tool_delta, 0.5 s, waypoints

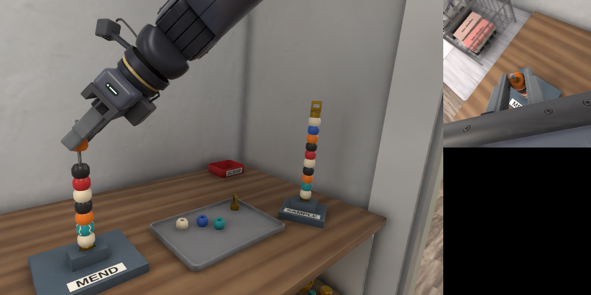R -203 94 400, -71 70 2, 3 0 100, 24. Base. Camera 314, 1 24 97, 100 -4 0

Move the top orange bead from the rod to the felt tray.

R533523434500500500492 B500500500
